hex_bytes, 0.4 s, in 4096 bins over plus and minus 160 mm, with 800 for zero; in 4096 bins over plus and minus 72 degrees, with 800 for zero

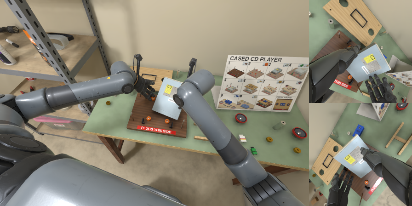R 62 481 421, -76 50 42, 60 79 15, 28, tips 58 103 74, 33 143 96, 6 153 101, -22 144 97. L 34 498 443, 92 35 -15, 23 -83 -50, 27, tips 58 -103 74, 33 -143 96, 6 -150 105, -22 -144 97. Base. Camera 1493, 0 80 60, 100 0 0

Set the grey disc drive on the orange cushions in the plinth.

80D7FD7FE800800800B4880080080080080080080080080480080080083C7CB8AB77F7CF900BA1800800800800800800800806805800800800800800800
